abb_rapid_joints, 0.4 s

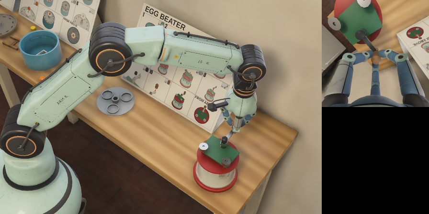R joints 49 33 67 7 75 -79, 390 -435 169, -1 1 -100, 88 48 0, 14, tips 0 -14 145, 13 9 146, -13 8 145. Torso joints 249. Base. Camera -356 -758 1170, 50 41 -76, 63 -78 0
MoveAbsJ [48.6,32.9,66.8,7.1,75.0,-78.6], vmax, fine, tool0;
g_MoveTo 14.0;
Set_thumb [0.0,-13.6,145.2];
Set_index [13.3,8.9,145.5];
Set_middle [-13.2,8.2,145.5];
Set_torso [249.0];
Set_base [0.0,0.0,0.0];

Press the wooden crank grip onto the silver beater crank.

MoveAbsJ [48.7,33.2,66.2,7.0,75.3,-78.6], vmax, fine, tool0;
g_MoveTo 0.4;
Set_thumb [1.0,-2.3,138.9];
Set_index [-6.2,-2.2,133.5];
Set_middle [5.2,0.2,135.3];
Set_base [-0.1,0.1,0.0];
